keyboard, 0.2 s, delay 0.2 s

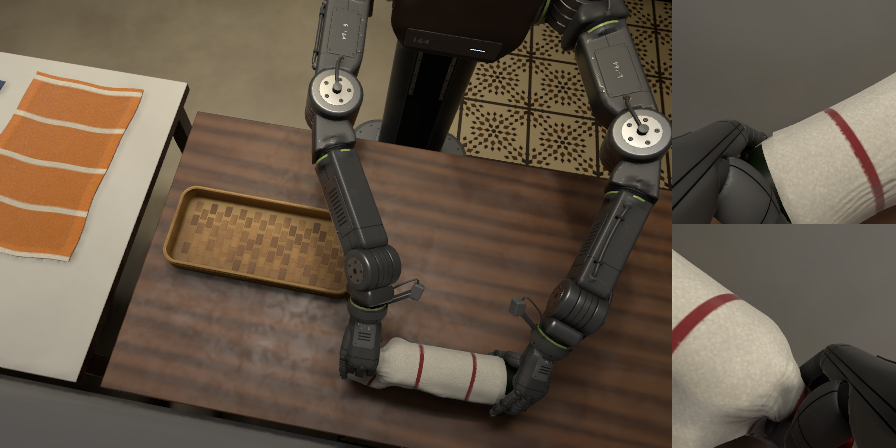R 75 897 113, 3 98 -18, -17 -17 -97, 0, tips 13 30 102, 18 45 104, 3 38 103, -10 41 102, -23 71 92. L 298 899 81, -40 92 -4, 13 9 99, 74, tips 16 7 103, 16 -89 104, 2 -70 106, -14 -64 103, -24 -71 92. Base. Camera 973, 2 92 39, 100 -2 0

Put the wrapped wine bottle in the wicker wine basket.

L> r1 x14
